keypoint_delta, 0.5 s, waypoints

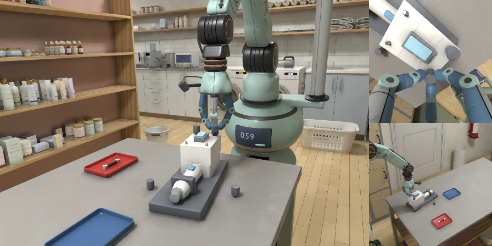R 79 209 750, 0 100 0, 20 0 98, 16, tips 0 -17 146, 14 8 146, -13 8 146. Base. Camera 1145, -1 26 97, 100 3 0

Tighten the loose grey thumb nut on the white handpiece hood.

R500498500532499498467499503t500496500i503502500m494502499 B500500500
